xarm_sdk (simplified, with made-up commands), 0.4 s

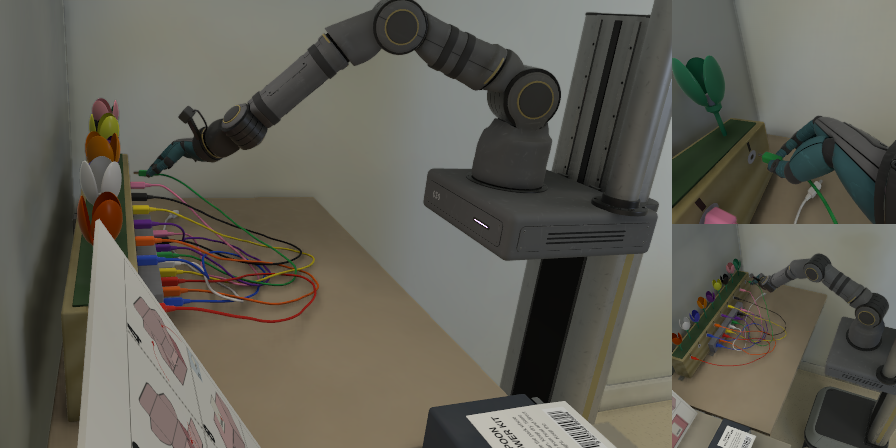R 684 -230 103, 76 -1 -65, -1 -100 0, 0, tips 15 32 104, 13 50 105, 5 38 53. Base. Camera 740 908 413, -34 -88 -33, -94 33 10
arm.set_servo_cartesian([683.6, -230.1, 102.7, 179.9, -49.5, -0.5])
arm.set_gripper_position(0)
arm.move_thumb(15.3, 31.8, 104.1)
arm.move_index(13.1, 49.8, 104.9)
arm.move_middle(5.4, 37.9, 52.9)
base.move(0.0, 0.0, 0.0)

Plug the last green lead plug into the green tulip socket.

arm.set_servo_cartesian([685.1, -230.3, 100.5, 179.9, -49.6, 0.1])
arm.move_thumb(14.3, 39.7, 101.1)
arm.move_index(15.1, 40.8, 101.9)
arm.move_middle(5.4, 37.9, 52.8)
base.move(0.1, 0.0, 0.0)
